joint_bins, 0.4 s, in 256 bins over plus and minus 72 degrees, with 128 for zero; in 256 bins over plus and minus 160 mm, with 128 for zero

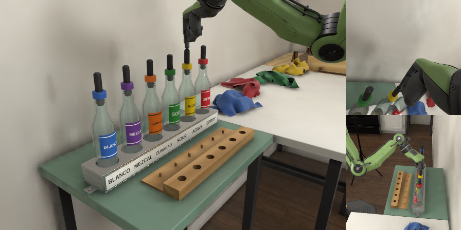R joints 16 37 110 -92 56, 535 -434 1099, 19 -13 -97, 57 -79 22, 0, tips 21 44 81, 17 47 124, 6 43 75, -10 41 67. Torso joints 844. Base. Camera 330 396 1237, 27 -88 -38, -96 -29 -1

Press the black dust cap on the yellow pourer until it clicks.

125 127 125 135 128 0 128 128 128 127 131 128 128 128 128 128 128 128 128 128 128 128
